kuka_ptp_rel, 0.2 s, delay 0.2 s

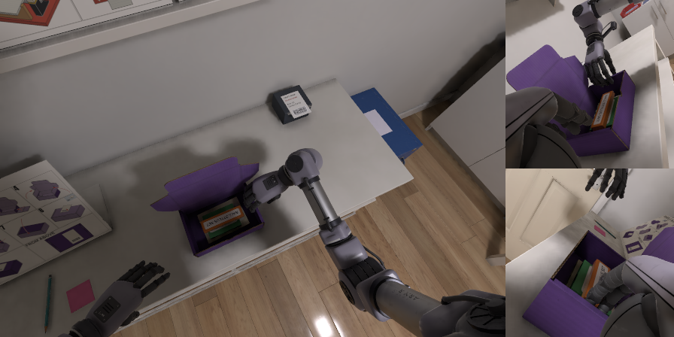R joints 6 5 96 55 -97 -80, 414 -148 878, 0 21 -98, 2 98 21, 49, tips 15 15 124, 23 79 126, 5 79 125, -14 79 122, -35 80 109. L joints -32 40 137 65 -53 -40, 301 220 970, 13 -23 -97, -49 83 -26, 96, tips 15 13 123, 26 -105 124, 5 -106 125, -16 -106 122, -39 -100 104. Torso joints 651. Base. Camera 215 -26 1662, 38 -18 -91, -42 -91 0

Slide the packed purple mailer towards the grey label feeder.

R: GRIP(48.9)
R: SET_ring({ring_x 0.0, ring_y 0.7, ring_z -1.0})
L: PTP_REL {A1 -0.07, A2 0.08, A3 0.02, A4 0.01, A5 0.08, A6 0.01}
SET_base({forward -0.2, left -3.2, turn_left 0.00})
